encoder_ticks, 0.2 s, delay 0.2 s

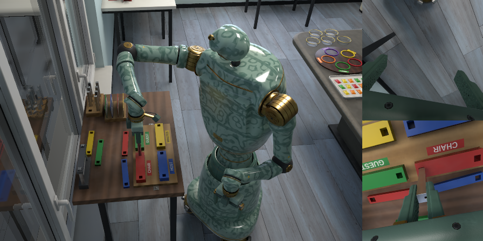R joints 114 40 -108 109 124 -93 129, 483 -174 916, 1 0 -100, 57 82 0, 13. L joints -3 9 -7 125 61 -140 76, 318 233 685, 0 0 -100, -18 98 0, 110. Torso joints 256. Base. Camera 1097 775 2029, -50 -55 -67, -75 66 2
3342,2504,823,3285,3454,990,3517,13,2010,2152,1963,3465,2737,461,2909,110,256,0,0,2048

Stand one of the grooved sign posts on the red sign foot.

3308,2501,817,3279,3412,1014,3511,0,2011,2151,1963,3464,2738,460,2910,110,256,0,0,2048
